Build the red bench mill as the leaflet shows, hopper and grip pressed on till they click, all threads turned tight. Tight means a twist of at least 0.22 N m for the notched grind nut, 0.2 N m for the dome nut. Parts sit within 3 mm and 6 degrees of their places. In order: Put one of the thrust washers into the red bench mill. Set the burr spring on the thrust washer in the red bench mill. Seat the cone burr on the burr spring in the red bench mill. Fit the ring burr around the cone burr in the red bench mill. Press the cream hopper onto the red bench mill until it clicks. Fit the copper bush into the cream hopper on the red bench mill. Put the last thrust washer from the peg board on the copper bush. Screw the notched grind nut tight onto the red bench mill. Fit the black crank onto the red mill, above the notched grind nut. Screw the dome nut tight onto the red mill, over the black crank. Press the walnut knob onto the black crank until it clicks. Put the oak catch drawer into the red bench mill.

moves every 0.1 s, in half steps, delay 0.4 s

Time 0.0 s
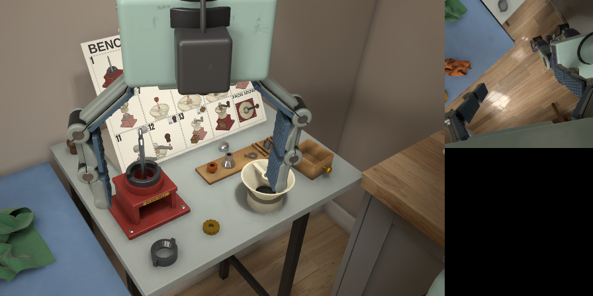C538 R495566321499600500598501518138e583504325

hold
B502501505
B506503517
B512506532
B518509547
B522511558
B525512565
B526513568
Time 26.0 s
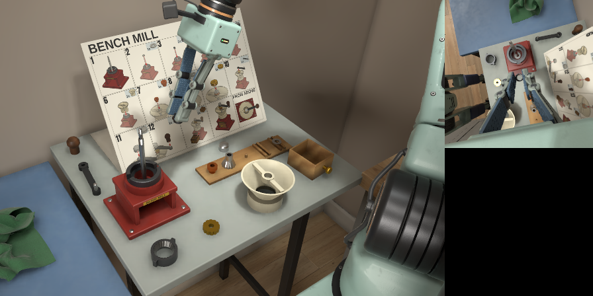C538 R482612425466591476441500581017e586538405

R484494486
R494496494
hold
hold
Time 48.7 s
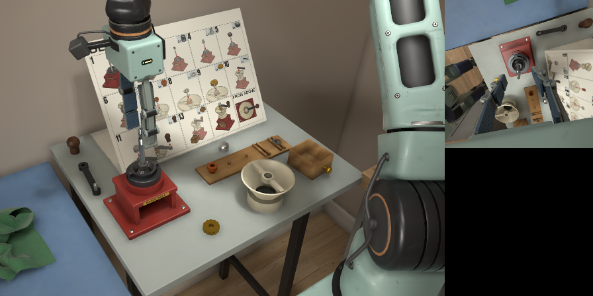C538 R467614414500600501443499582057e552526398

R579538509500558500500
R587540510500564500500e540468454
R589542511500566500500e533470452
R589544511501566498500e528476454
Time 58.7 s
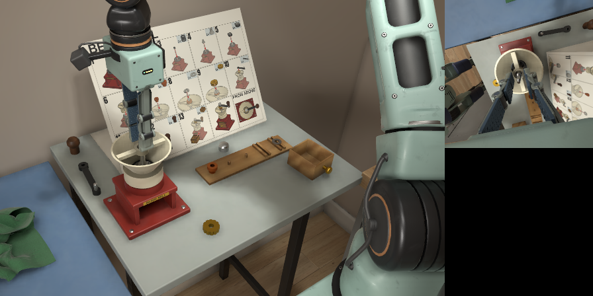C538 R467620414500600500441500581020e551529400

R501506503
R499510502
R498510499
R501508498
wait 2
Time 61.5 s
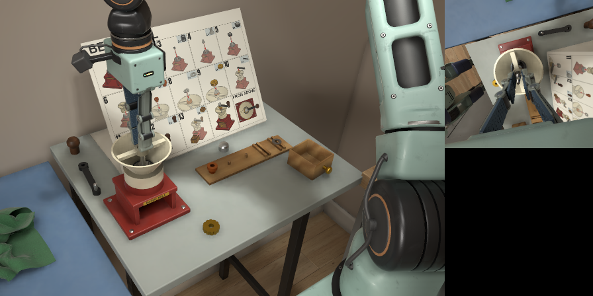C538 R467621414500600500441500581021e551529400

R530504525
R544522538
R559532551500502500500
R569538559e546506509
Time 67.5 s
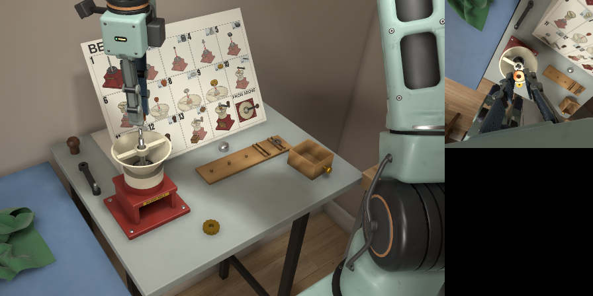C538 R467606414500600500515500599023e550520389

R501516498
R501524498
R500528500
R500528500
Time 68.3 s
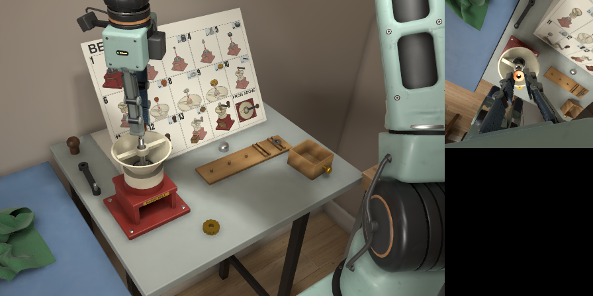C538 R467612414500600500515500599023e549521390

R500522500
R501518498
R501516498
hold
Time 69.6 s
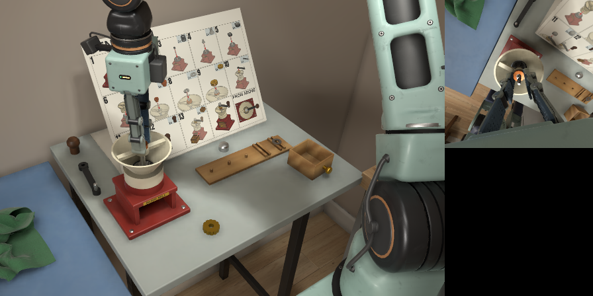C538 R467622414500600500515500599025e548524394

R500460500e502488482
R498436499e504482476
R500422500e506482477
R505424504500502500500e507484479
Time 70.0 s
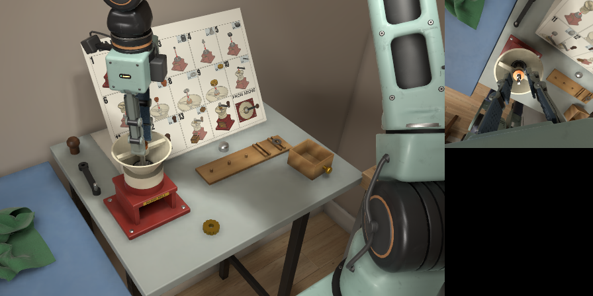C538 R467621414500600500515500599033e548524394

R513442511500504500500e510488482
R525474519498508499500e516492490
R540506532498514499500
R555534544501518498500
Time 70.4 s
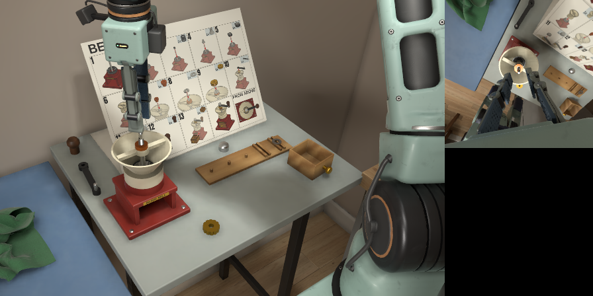C538 R467606414500600500515500599033e550520389

R564548549501520498500
R570552551500522500500
R570552551500522500500e532500504
R572552551500522500500e527504507
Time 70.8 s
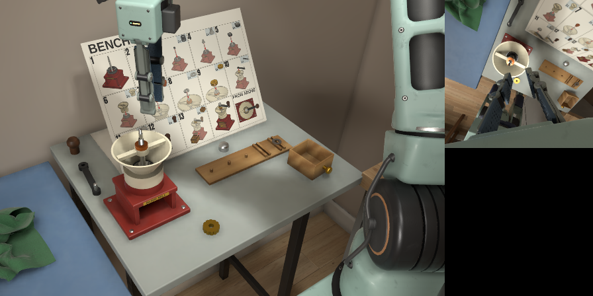C538 R474603419500600500523500597033e554518387

R569552552500522500500e528508511
R569554552500522500500e527512515
R569552552500522500500
R569552552503524499500
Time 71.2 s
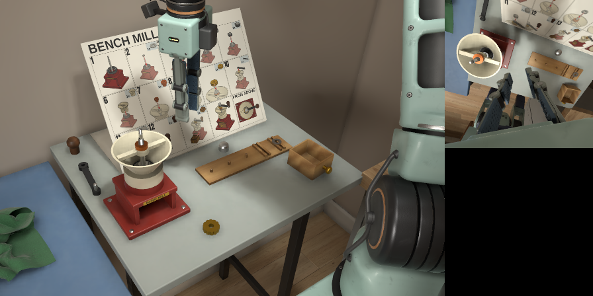C538 R490614430500600500538500592033e561518388

R568552550503522499500
R568552550500522500500e538530532
R569550552500522500500e540534532
R569552552502522501500e535532528
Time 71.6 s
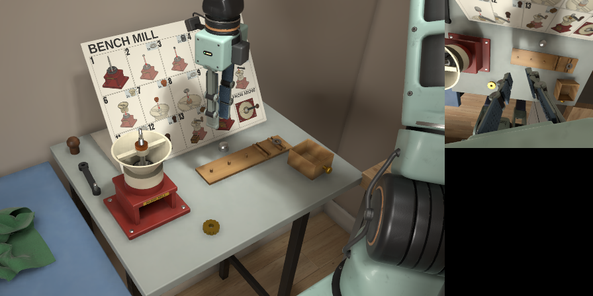C538 R505626442500600499554501584033e567521392

R569552552503522499500e542540531
R569552552501522498500
R565550551500522500500e537544527
R558544547502520501500e540544526
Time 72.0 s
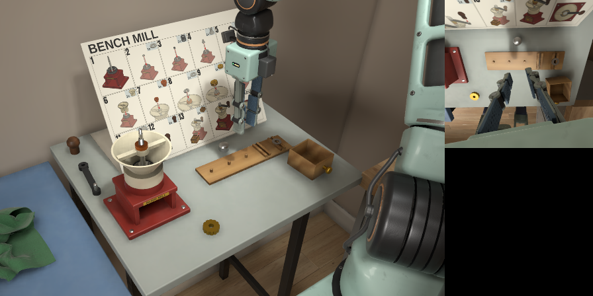C538 R520638454500600499568501574033e575527398

R547534537502514501500e530534518
R532524523503510499500e514520509
R515514511e505510504
Re501502503
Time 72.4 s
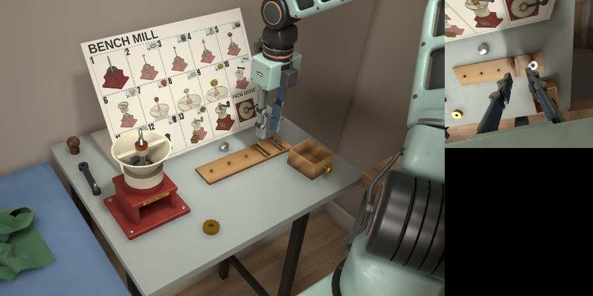C538 R535649465500600499579501561033e584537405

R502500501500500500500
hold
hold
R499510502
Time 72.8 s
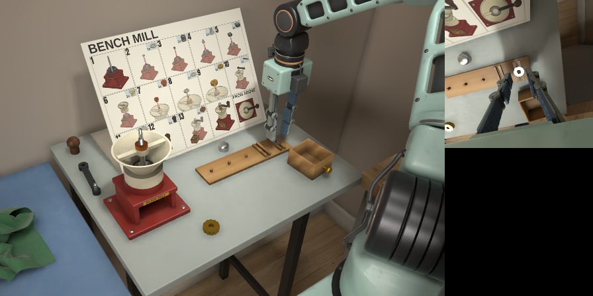C538 R541654470500600500583500556033e588543408

R497522501e505518510
R497528501e511524512
R500524500e509520509
R500512500e507512504
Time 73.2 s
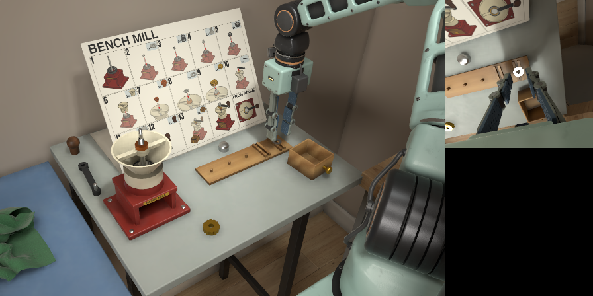C538 R541654470500600500583500556033e588543408

R500504500
hold
hold
R500500500500500500489
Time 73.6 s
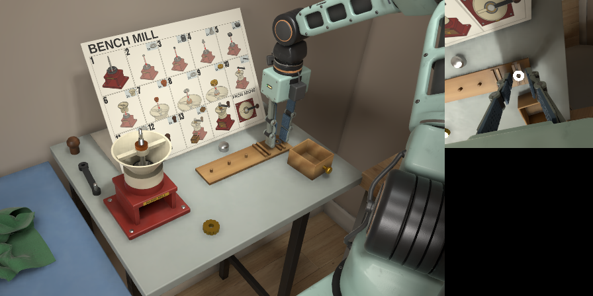C538 R541659470500600500583500556033e590547410

hold
hold
hold
R500498500
R500488500
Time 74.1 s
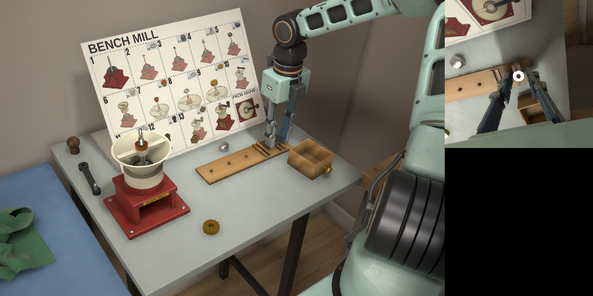C538 R541660470500600500583500556031e590548411

R500474500
R500448500
R496428499
R485424489500496500500
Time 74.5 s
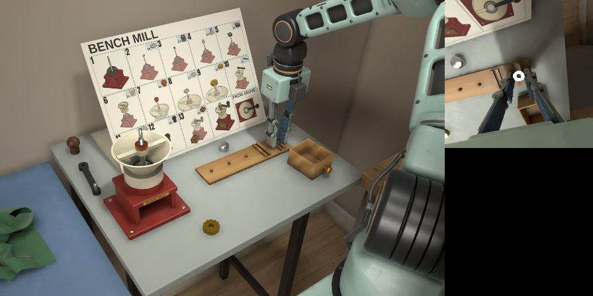C538 R541659470500600500583500556023e590548411

R470430477500490500500
R448444460498484499500
R433458448498478499500
R424464443500476500500e469470485
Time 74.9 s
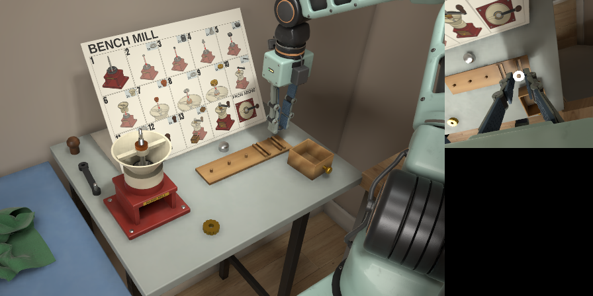C538 R541647470500600500582500557023e591543407

R426464444500476500500e467470485
R424462443500476500500
R428464444498476499500
R428464444497476501500
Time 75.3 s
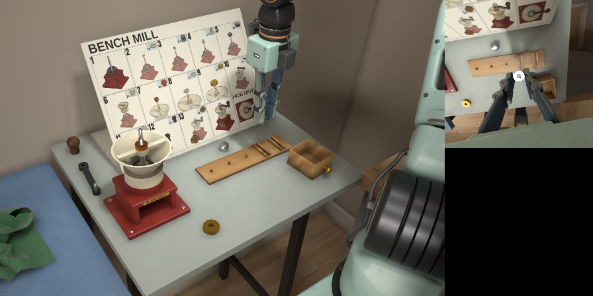C538 R528635460500600500574500567023e587535402

R425464446499476502500
R426462444500476500500
R424462443498476499500
R424464443498476499500
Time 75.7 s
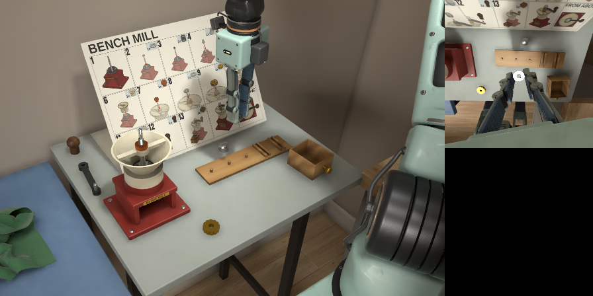C538 R512627447501600500560499580023e580530399

R425464446499476502500
R426464444499476502500
R428464444500478500500
R427464446500478500500
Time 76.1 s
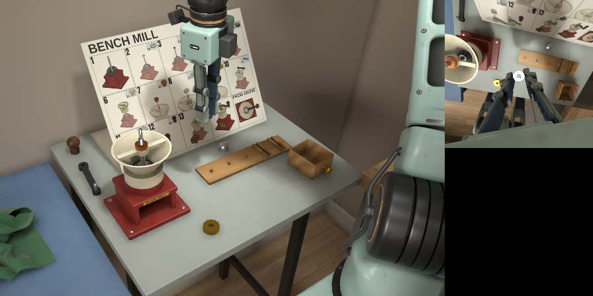C538 R495618435501600500544500590023e572527398

R432468450500478500500
R446482459499482502500
R461496472499488502500
R478510484498492499500
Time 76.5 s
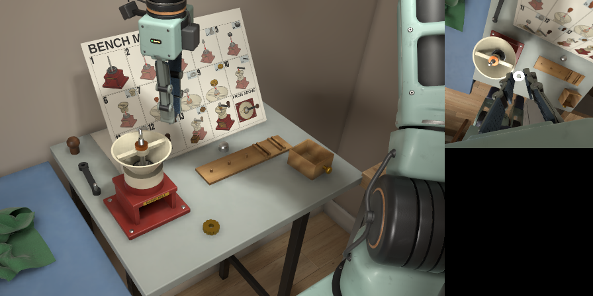C538 R478610422501600501527499596023e563526398

R492518493
R498516499499500502500
hold
hold
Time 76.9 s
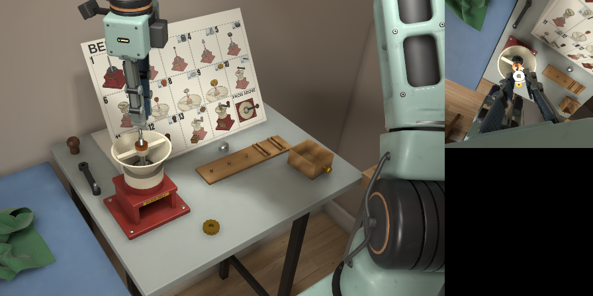C538 R468607414500600500516500599023e554527398

hold
R501510498
R503518499
R502524501
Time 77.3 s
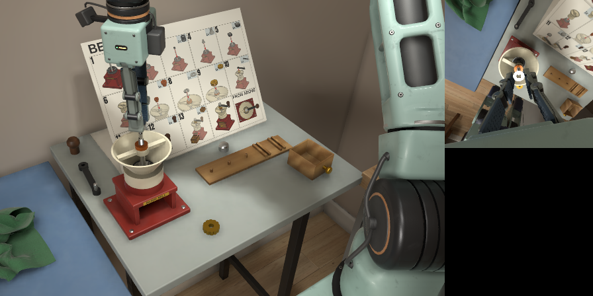C538 R467610414500600500515500599023e553528399

R500528500
R498528499
R501526498
R502522501
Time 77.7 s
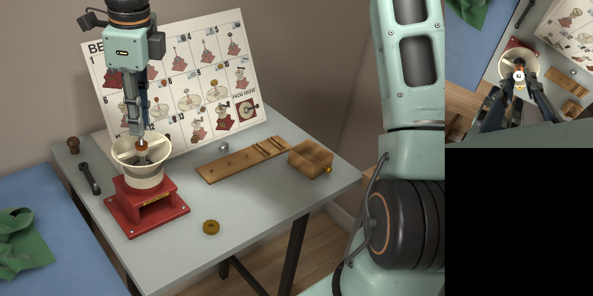C538 R467612414500600500515500599023e553528400

R500518500
hold
R500502500
hold
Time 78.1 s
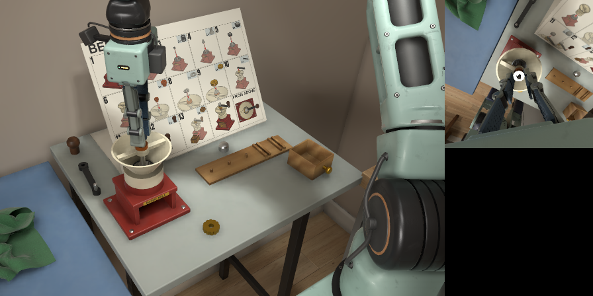C538 R467618414500600500515500599024e552530401

hold
R500500500500500500523
hold
hold
hold
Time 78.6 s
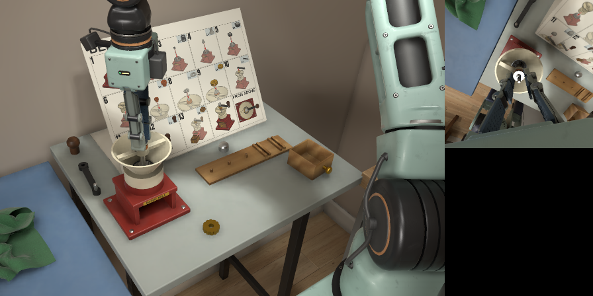C538 R467620414500600500515500599023e552531402

R500498500
R500486500
R500472500
R500450500
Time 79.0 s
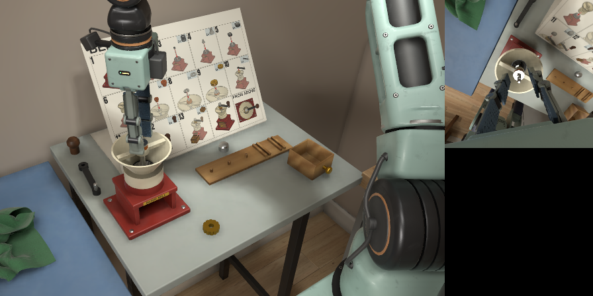C538 R467620414500600500515500599047e552531402

R502438501500498500500
R509450497501488498500e509482480
R520474492501478498500
R535500482500458500500
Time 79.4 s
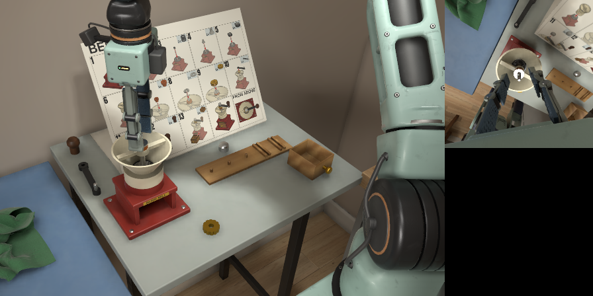C538 R467617414500600500515500599047e553530401

R554520478498440499500
R568532472498426499500
R574538468498416499500
R575548466498414499500
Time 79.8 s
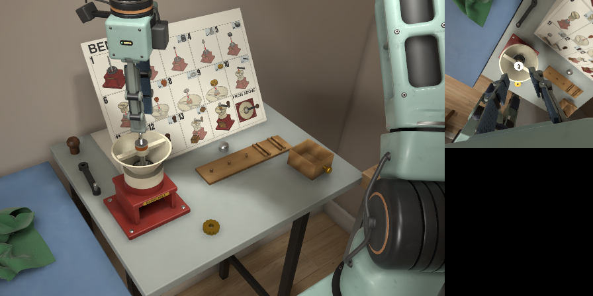C538 R469607413500600500506500600047e555526398

R571558469498418499500e570544532
R561574474498430499500e554550535
R547588480498444499500e535548533
R532598485500462500500e513544532
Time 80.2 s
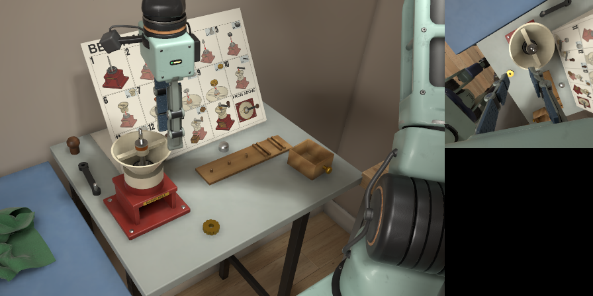C538 R483613407500600500454500589047e570528400

R520600490500476500500e496540530
R508594494500488500500e482536530
R503586497500496500500
R501562498
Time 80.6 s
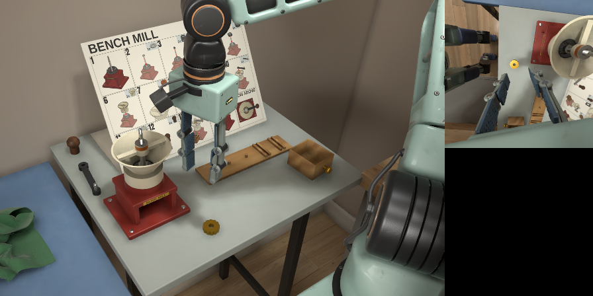C538 R497629401500600500415500552047e582538406

R500536500500500500500
R500516500
hold
hold
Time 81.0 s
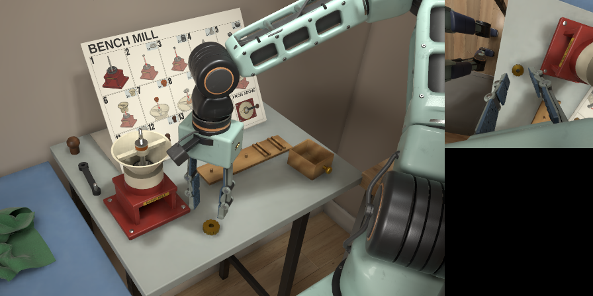C538 R500651400500600500409500542047e579546413

hold
hold
R503506503500502500500
R506514506
